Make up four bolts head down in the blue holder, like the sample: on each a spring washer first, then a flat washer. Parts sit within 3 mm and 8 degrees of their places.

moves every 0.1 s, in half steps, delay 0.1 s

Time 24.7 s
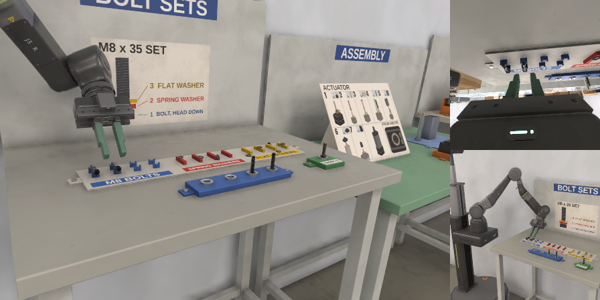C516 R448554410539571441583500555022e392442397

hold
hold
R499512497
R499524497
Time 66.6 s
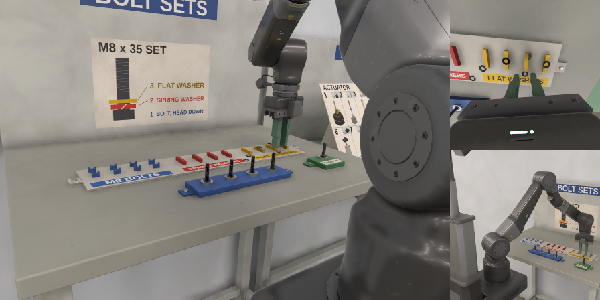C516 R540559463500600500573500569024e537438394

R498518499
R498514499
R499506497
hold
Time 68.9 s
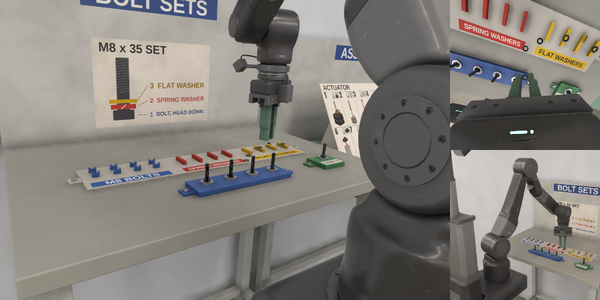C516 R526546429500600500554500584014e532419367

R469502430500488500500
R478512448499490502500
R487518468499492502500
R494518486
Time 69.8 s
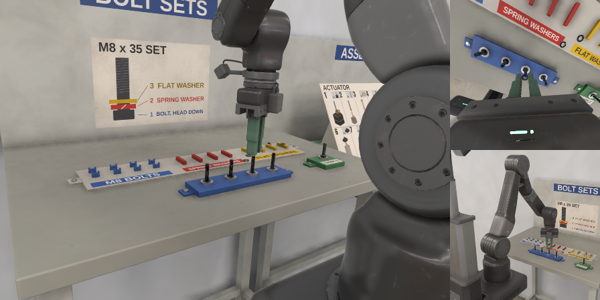C516 R518549413499600500545500589014e530416358

R501502498
R500506500
R500510500
R500516500
R501524498
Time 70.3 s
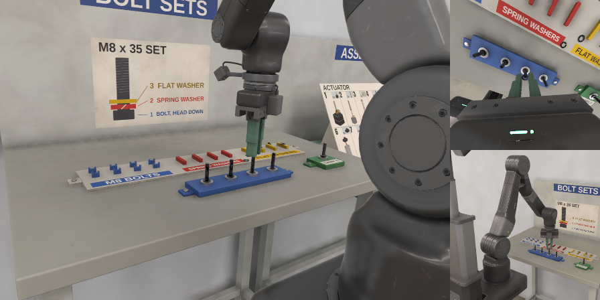C516 R518550413499600500545500589014e529417359

R501532498
R501534498
R501528498
R501516498500500500510
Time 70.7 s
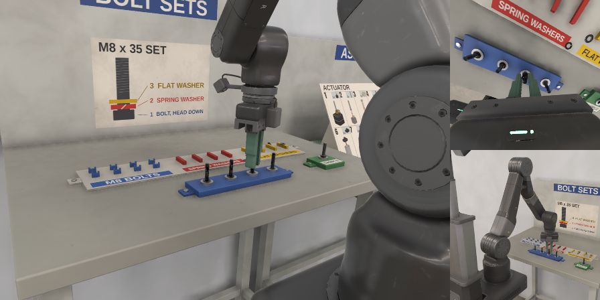C516 R518556413500600500545500589014e526420364

R501506498500500500507
hold
hold
hold
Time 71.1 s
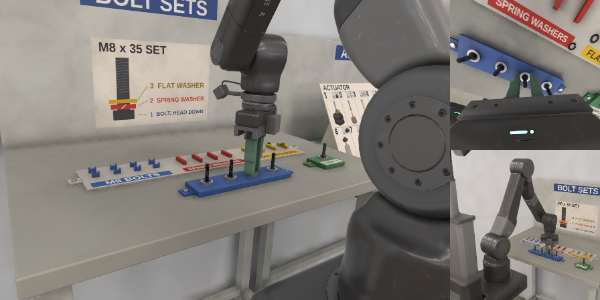C516 R518559413500600500545500589024e525421366

hold
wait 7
R502498501
hold
R501500498
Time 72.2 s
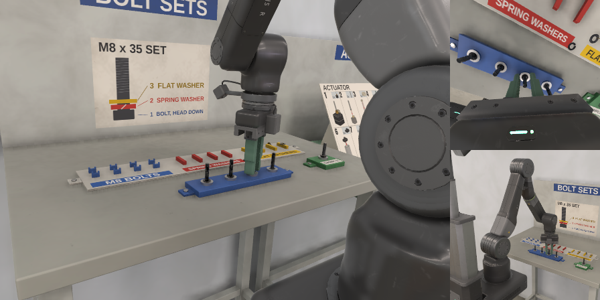C516 R518559413500600500545500589021e525421366

hold
R501496498500500500503
R501480498500502500500
R500462500500508500500
R501442512500516500500
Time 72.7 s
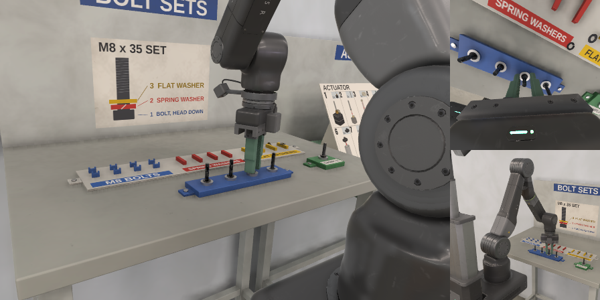C516 R518558413500600500545500589021e526420365

R501434528500520500500
R498464555500522500500
R496502581500522500500
R496524590500520500500
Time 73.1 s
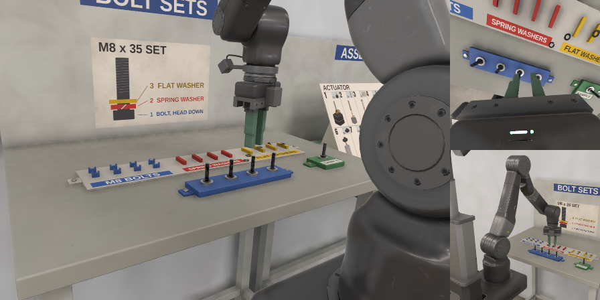C516 R518547418499600500556500583024e530417361

R499528585501518498500
R499534563501516498500
R498538542500514500500
R499532520502510501500
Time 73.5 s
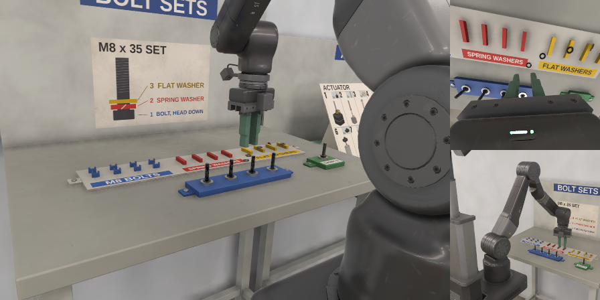C516 R517553438500600499569500573024e526426376

R499522506502506501500
hold
R501502498
hold
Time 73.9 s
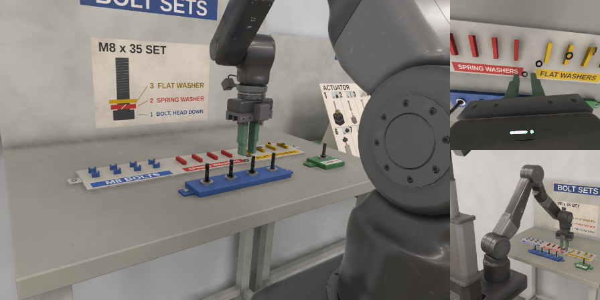C516 R517558441500600500572500569024e525430381

hold
R499508497
R499518497
R501520498
R501516498
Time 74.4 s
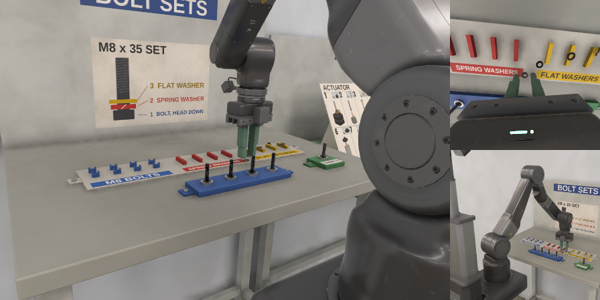C516 R517561441500600500572500569024e524431382

hold
hold
R501500498500502500476
hold
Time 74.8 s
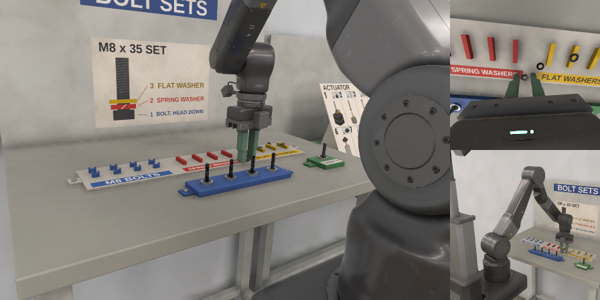C516 R517563441500600500572500569024e524432383

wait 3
R499500497
hold
hold
R501480498
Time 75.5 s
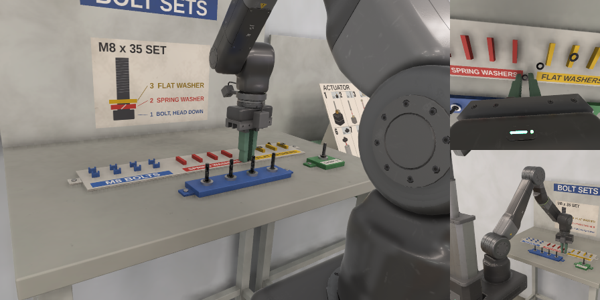C516 R517563441500600500573500569014e524432383

R503458495
R511436479
R523428460
R539442439
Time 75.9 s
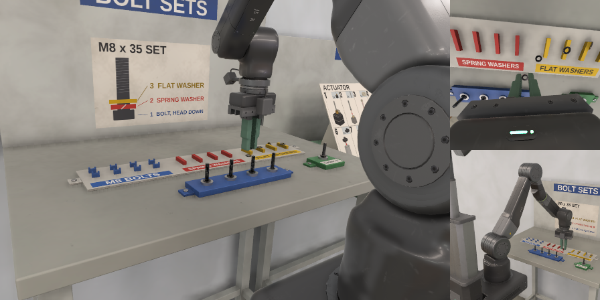C516 R519553438500600500573500569014e526427377

R547466427
R543486430
R534502443
R520512465
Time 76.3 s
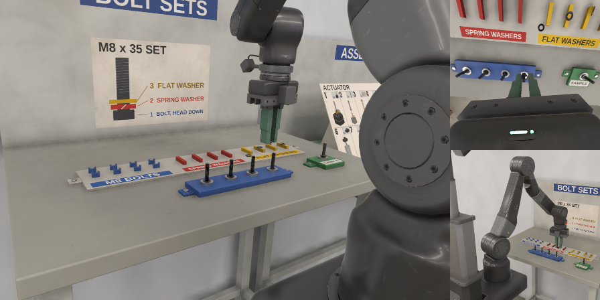C516 R528546423500600500573500569014e533418364

R507516486
R503512495
hold
hold
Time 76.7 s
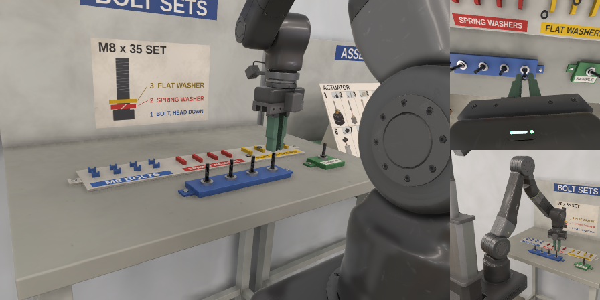C516 R530549420500600500573500569014e534418363

hold
R498504499
R498508499
R499514497
R501518498
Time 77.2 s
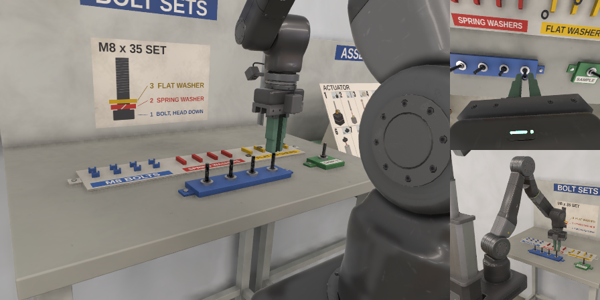C516 R529550421500600500573500569014e534418364

R501528498
R501536498
R499532497
R499520497502500501510
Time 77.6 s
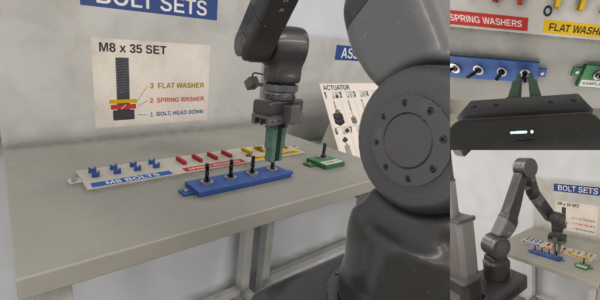C516 R530556420500600500573500569014e532421369

R501508498502500501507
hold
hold
hold
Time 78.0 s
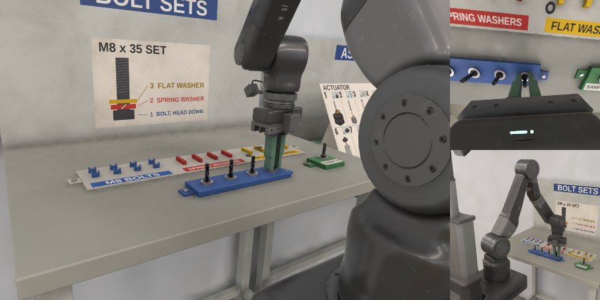C516 R530559420499600500573500569014e531422371

hold
hold
hold
R499480497500498500504
R500458500
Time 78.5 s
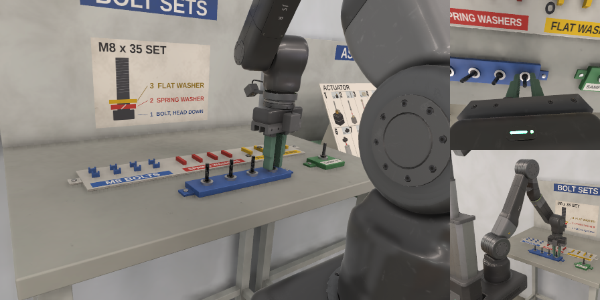C516 R530559420499600500573500569021e531422371

R506438514500500500500
R511432535
R520460562
R525494585
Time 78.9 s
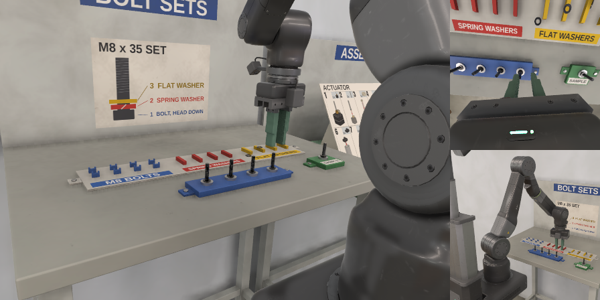C516 R531546426499600500572500569025e535418364

R527512595
R526514597
R529512596
R529510596
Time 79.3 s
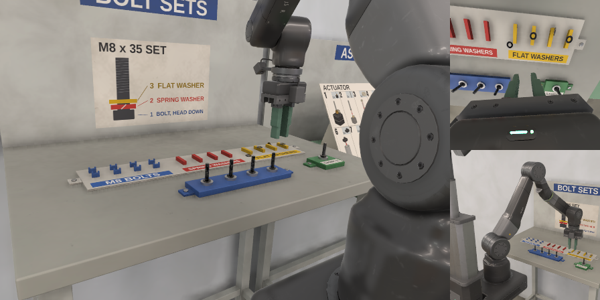C516 R536548444499600500572501569025e536425378

R528510594
R527512591501500498500
R523518577
R516524560
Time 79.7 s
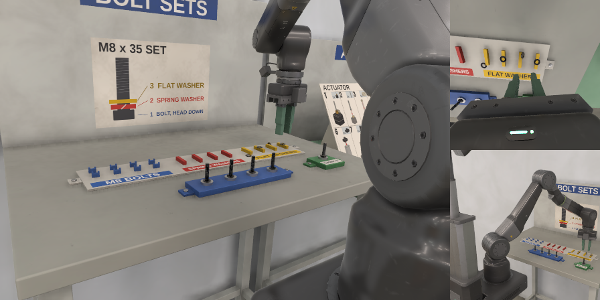C516 R543551468500600499572500569025e538436392

R509524534
R504520513
R500510500
R499502497
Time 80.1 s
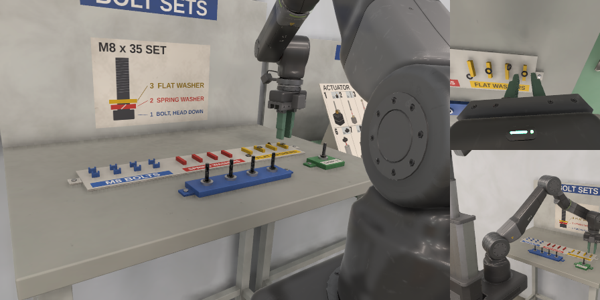C516 R545556475500600499572500569025e539443400

hold
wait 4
R497496496
hold
R499498497
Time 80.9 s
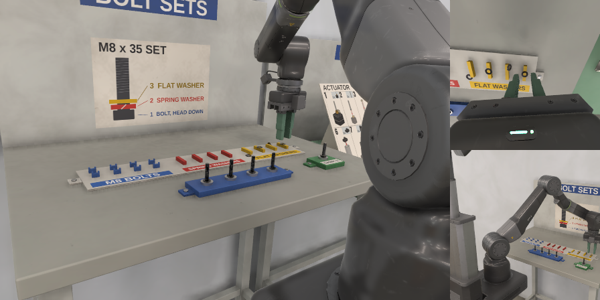C516 R545556475500600500572500569025e539443400

hold
R501500498
R499508497
R499516497
R499518497
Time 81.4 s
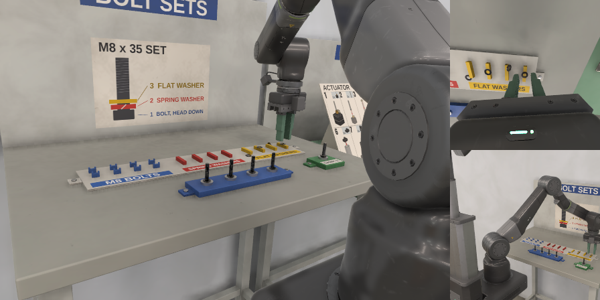C516 R545558475500600500572500569025e539444400

R499514497
R499508497
hold
hold
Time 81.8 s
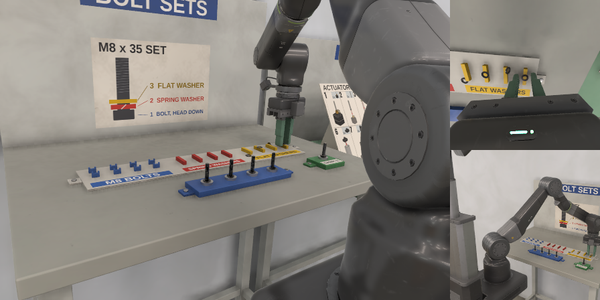C516 R545561475500600500572500569025e539446401

R499498497500500500475
hold
hold
hold
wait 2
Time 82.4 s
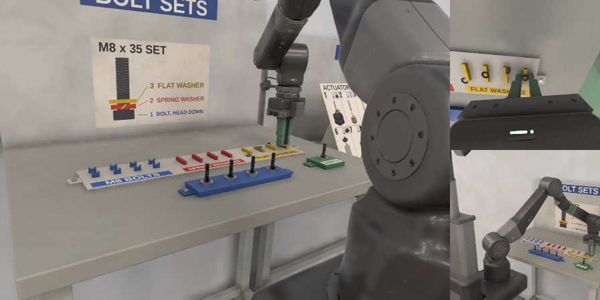C516 R545561475500600500572500569015e539446401

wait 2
R499478497500494500500
R499456493500486500500
R492444471502476501500
R485446447500470500500
R479462424500468500500
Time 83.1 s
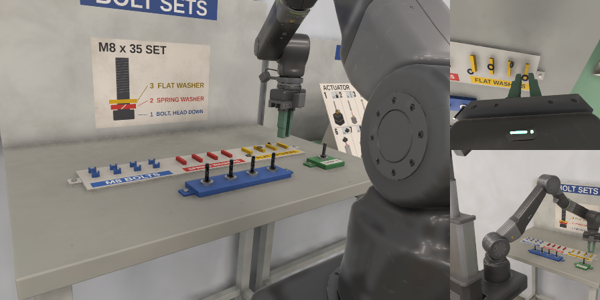C516 R544554472500600500565500576015e539441397

R475480406500468500500
R471488399500468500500
R471488399498468499500
R471488399498468499500
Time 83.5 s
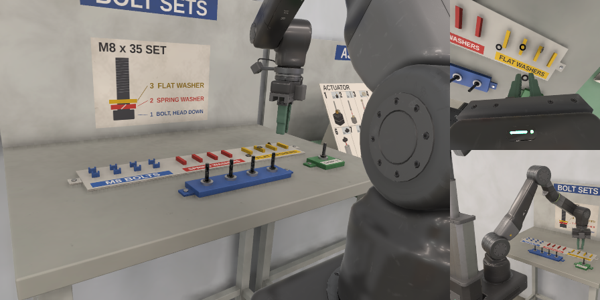C516 R539548454500600501544500590015e537429383

R471488399500468500500
R472490402500468500500
R476494408500470500500
R482502427497474501500
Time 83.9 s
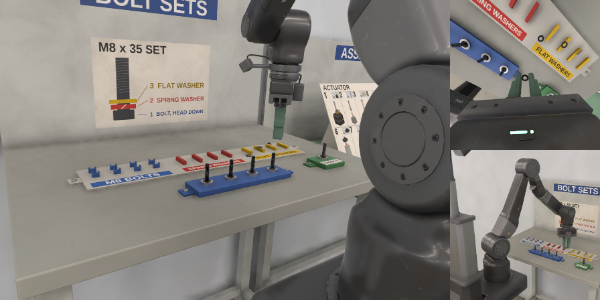C516 R533546432500600501521499598015e535420368

R487512451497478501500
R492518473500484500500
R496518487500490500500
R500510496
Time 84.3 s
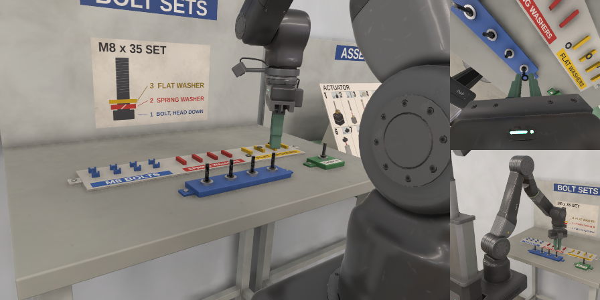C516 R530548421500600500504500600015e534417363

hold
R501500498
hold
hold
hold
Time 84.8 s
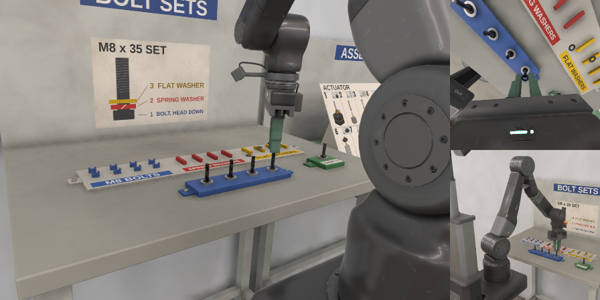C516 R529550420500600500502500600015e534418364

hold
hold
R500500500
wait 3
R501502498
R501508498
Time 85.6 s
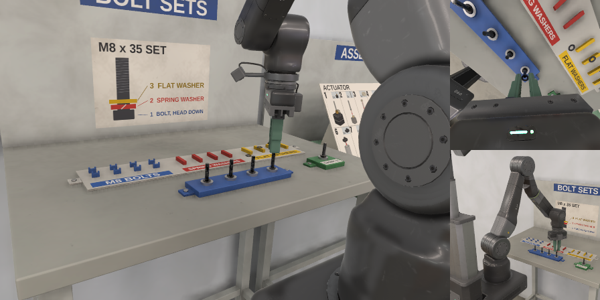C516 R529550420500600500503500600015e534418364

R501512498
R501516498
R501524498
R501532498
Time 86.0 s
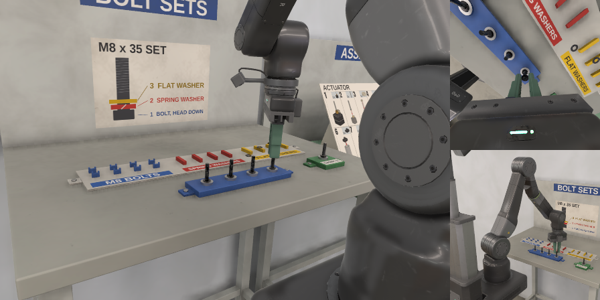C516 R530553420500600500503500600015e533419366

R499528497
R499518497500500500510
R501508498500500500507
hold
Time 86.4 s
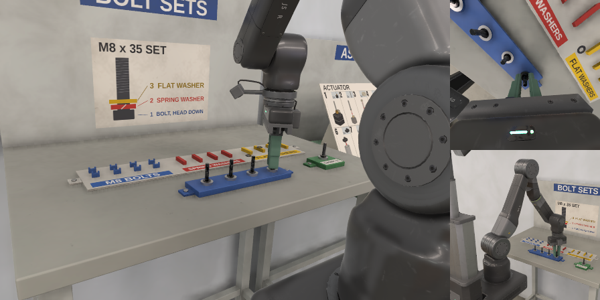C516 R530559420500600500503500600015e531422370

hold
hold
hold
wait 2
R498482499497496505503
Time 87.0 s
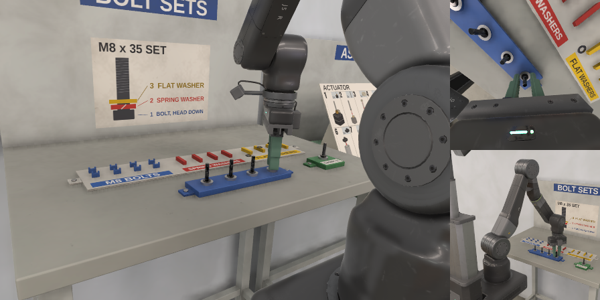C516 R530559420500600500503500600022e531422371

R500464500494492511500
R503446504491488518500
R503438511487484525500
R507456533486480527500
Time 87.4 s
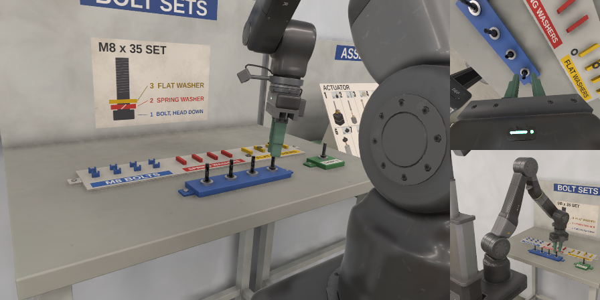C516 R530550421490599494495506600025e535419368

R512480556486480527500
R514500573488482528500
R517508579489482530500
R519510580489482530500
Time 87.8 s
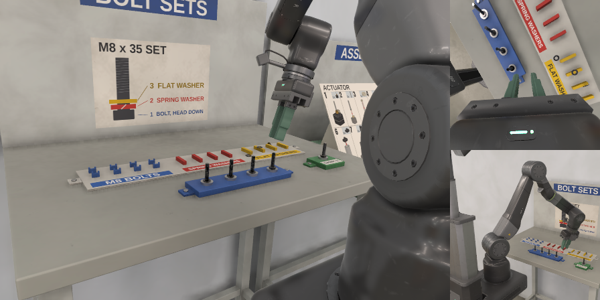C516 R532546434472594482479513597025e542424377

R519510580490482528500
R517510581491484529500
R517510581493486530500
R517510579495486531500
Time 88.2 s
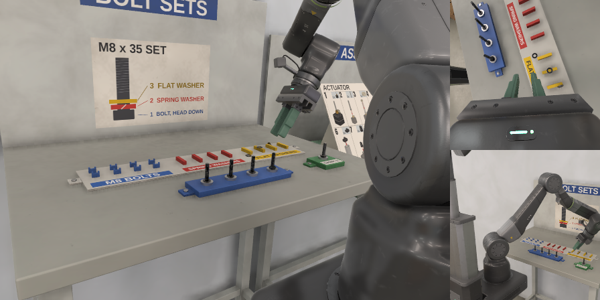C516 R536549453455584469463514592025e549439396

R516510578494486533500
R512512572494486533500
R508516563495486531500
R501522541497490528500
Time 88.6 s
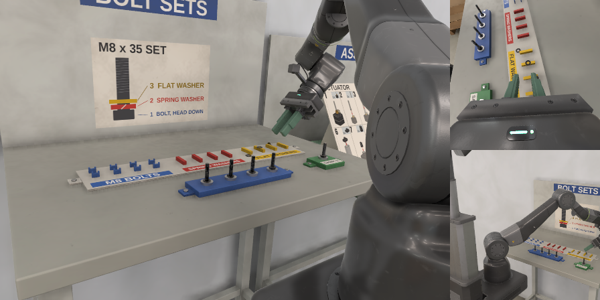C516 R540552470440569460450507587025e556460413

R492526520499492524500
R491522504500496518500
R492516498499498511500
R496506495
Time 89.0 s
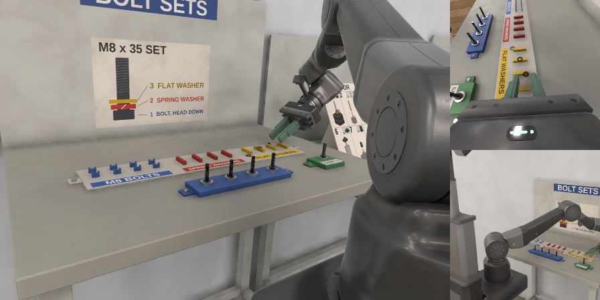C516 R539557474432558455445501584025e559476420

hold
R496498498
hold
hold
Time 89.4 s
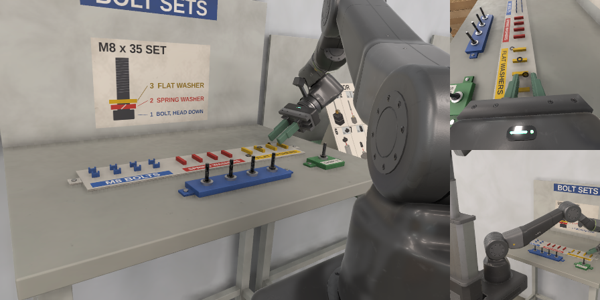C516 R538558474432557455445500583025e560478421

hold
R492504494
R486510488
R484510487
R487508491
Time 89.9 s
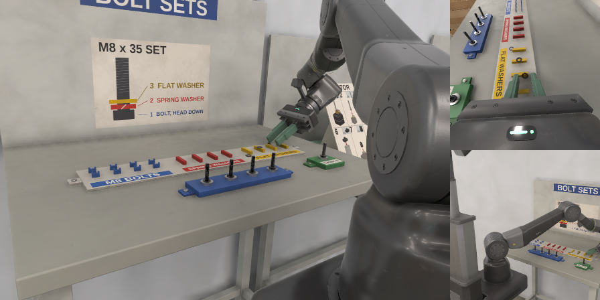C516 R536559473432557455445500583025e559477420

R492504494
hold
hold
R500498496500500500475
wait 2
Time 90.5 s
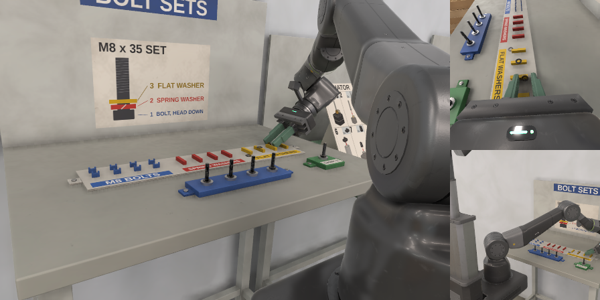C516 R535560472432557455445500584025e558477420

hold
hold
hold
hold
hold
